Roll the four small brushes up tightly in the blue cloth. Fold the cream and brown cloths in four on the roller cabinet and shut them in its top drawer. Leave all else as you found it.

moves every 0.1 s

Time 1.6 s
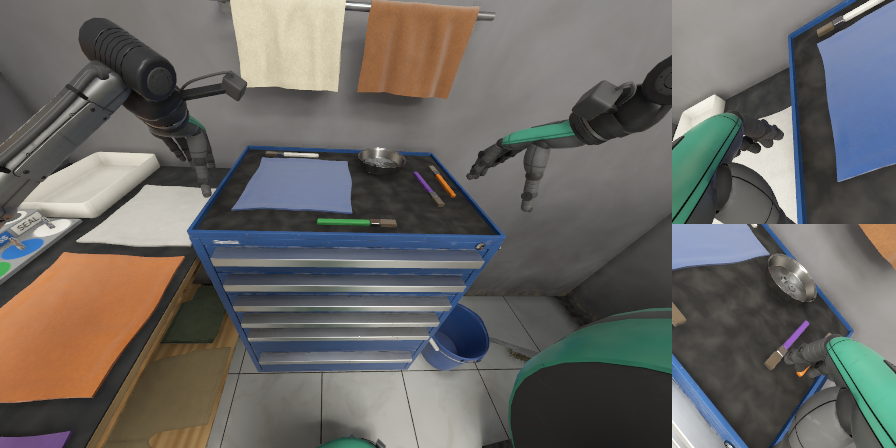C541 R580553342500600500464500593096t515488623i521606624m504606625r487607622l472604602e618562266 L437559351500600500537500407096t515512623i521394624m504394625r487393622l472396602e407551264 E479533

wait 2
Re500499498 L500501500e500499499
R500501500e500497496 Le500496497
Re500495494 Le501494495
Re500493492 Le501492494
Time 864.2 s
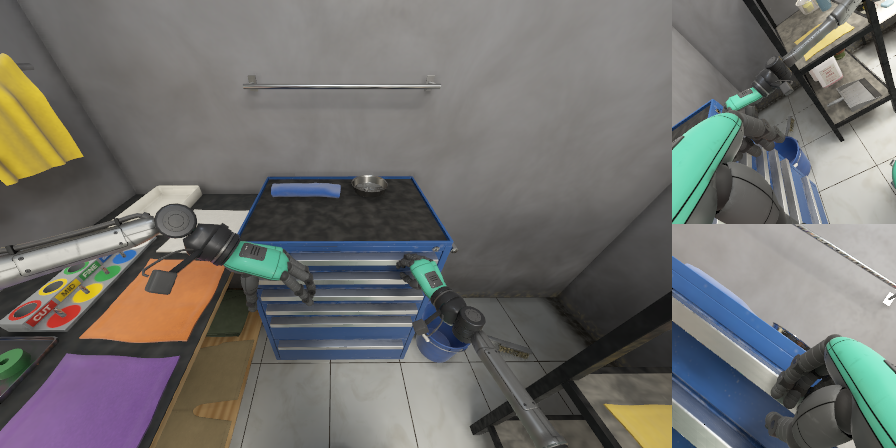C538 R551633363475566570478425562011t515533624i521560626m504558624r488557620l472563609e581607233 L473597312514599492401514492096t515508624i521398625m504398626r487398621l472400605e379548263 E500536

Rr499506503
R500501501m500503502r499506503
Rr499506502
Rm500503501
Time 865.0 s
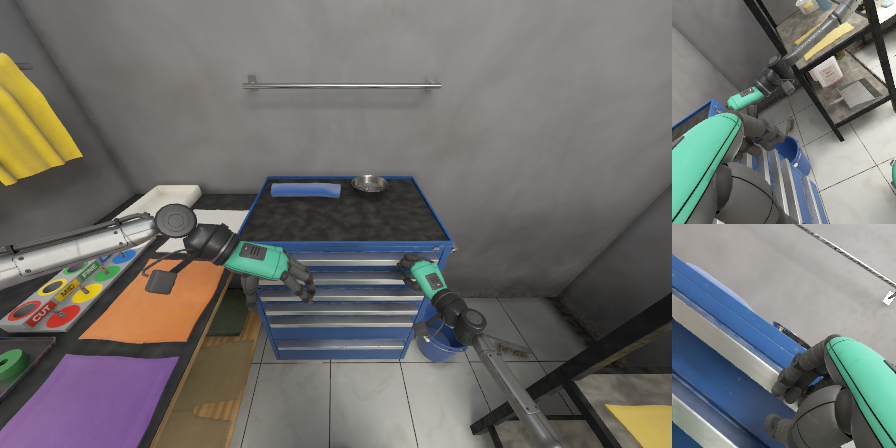C538 R551633361475567570478426563022t515529624i521565626m504567626r487564622l472568609e582607231 L473597312514599492401514492096t515508624i521398625m504398626r487398621l472400605e379548262 E500536

R501498488t500483500i500517500m500516499r499525500l500514500
R501498488t500482500i500518500m501515500r500530497l500518499
R500497487t500482500i500518500m501514500r501531494l501515498
R500497487t500481500i500518500m500516500r501519497l501514497
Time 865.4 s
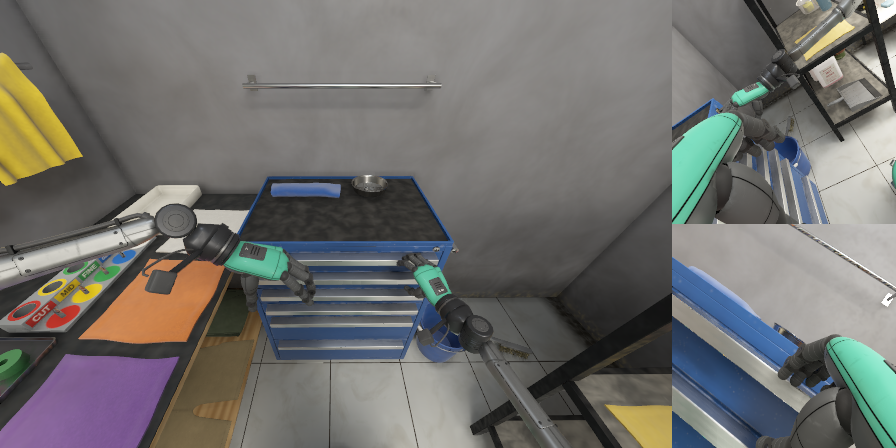C538 R552632356474567570477426563065t515508625i521587626m504588626r487598620l472588609e584606226 L473597312514599492401514492096t515508624i521398625m504398626r487398621l472400605e379548262 E500536

R501496485499500500500t500483500i500514500m500516500r501506501l500512496
R502494485498500499500t500488499r500497504l500509496
R503492485i500505499m500506500r500498503l499507496
R503492484498499499500i500503499
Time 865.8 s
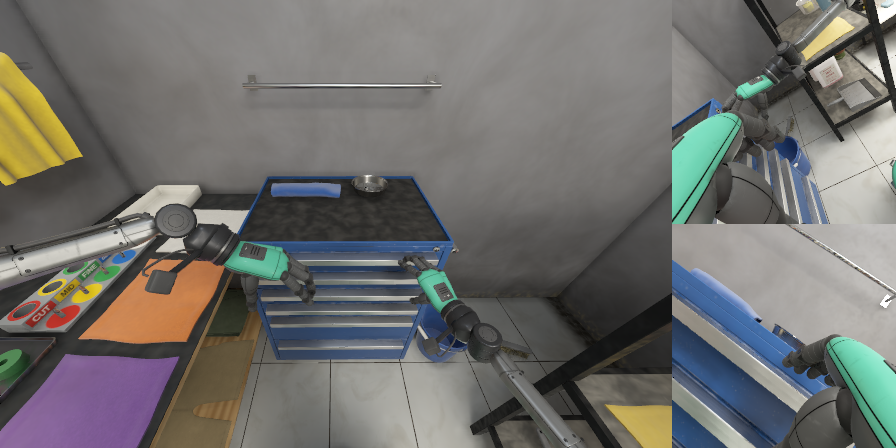C538 R552630350475569568476427564096t515490624i521602626m504604626r488604621l473599605e592601222 L473597312514599492401514492096t515508624i521398625m504398626r487398621l472400605e379548262 E500536

R502491484497499500500
R502491484497499499500
R503490484498499499500
R502491483498499499500e524476497
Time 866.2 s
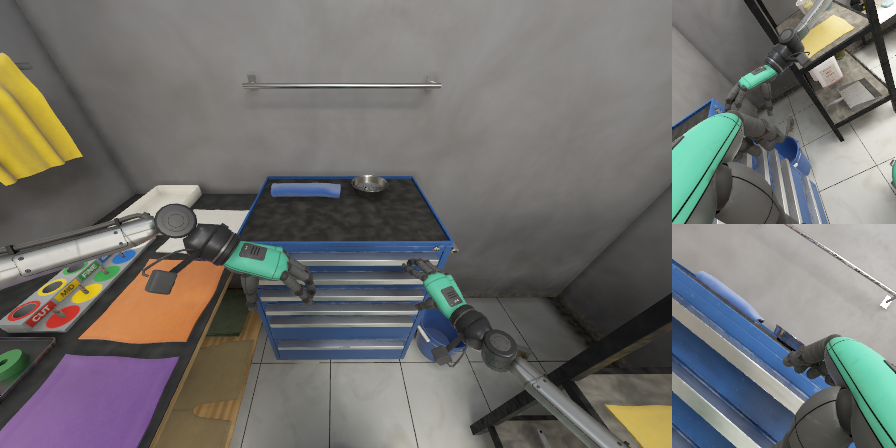C538 R553627343475571566475430567096t515490624i521602625m504604626r488605622l473600605e605591221 L473597312514599492401514492096t515508624i521398625m504398626r487398621l472400605e379548262 E500536

R502490484497499499500e522476497
R502491484497499499500e521475498
R503490484497499499500
R503490484
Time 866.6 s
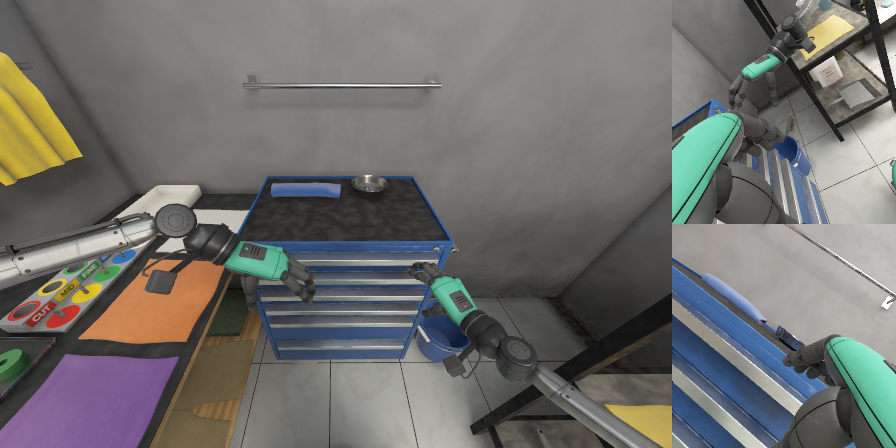C538 R554623337475574563473433569096t515490624i521602625m504604626r488605622l473600605e614581220 L473597312514599492401514492096t515508624i521398625m504398626r487398621l472400605e379548262 E500536

R503490484498499499500
R502491484497500499500
R502490485497500499500
R502492488
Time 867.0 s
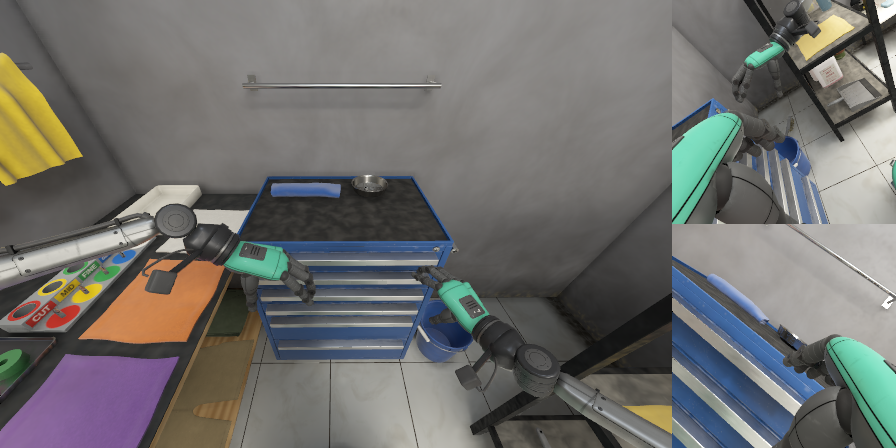C538 R555619330476576560472435571096t515490624i521602625m504604626r488605622l473600605e620570219 L473597312514599492401514492096t515508624i521398625m504398626r487398621l472400605e379548262 E500536

R501496493499499500500
hold
hold
hold
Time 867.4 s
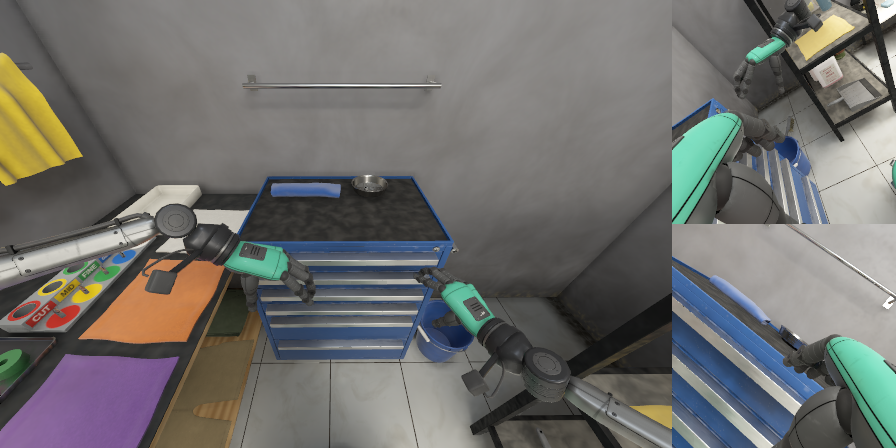C538 R555618328476577559471436571096t515490624i521602625m504604626r488605622l473600605e621568218 L473597312514599492401514492096t515508624i521398625m504398626r487398621l472400605e379548262 E500536

hold
hold
hold
hold
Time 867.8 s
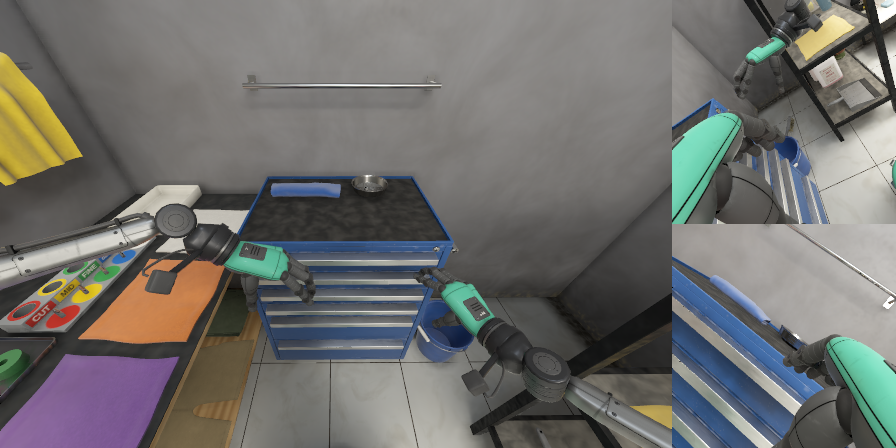C538 R555618328476577559471436571096t515490624i521602625m504604626r488605622l473600605e621568218 L473597312514599492401514492096t515508624i521398625m504398626r487398621l472400605e379548262 E500536

hold
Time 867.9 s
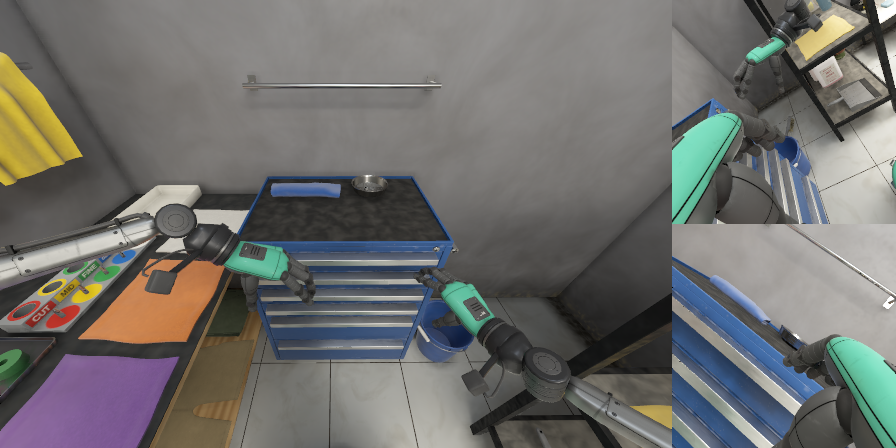C538 R555618328476577559471436571096t515490624i521602625m504604626r488605622l473600605e621568218 L473597312514599492401514492096t515508624i521398625m504398626r487398621l472400605e379548262 E500536

hold
hold
hold
hold
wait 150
done
